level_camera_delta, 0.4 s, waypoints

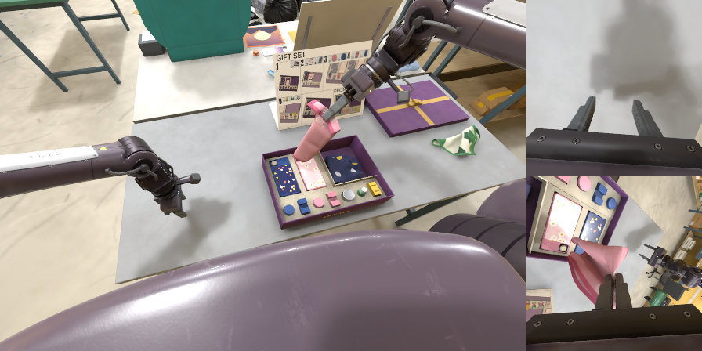R 176 386 407, -62 75 -22, -50 -59 -63, 4. L -278 644 247, 0 100 -1, 24 0 -97, 55. Base. Head -14 60. Camera 691, 0 87 50, 100 0 0

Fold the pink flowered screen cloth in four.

R454496498520479486496 L500500500500500500500 B500500500
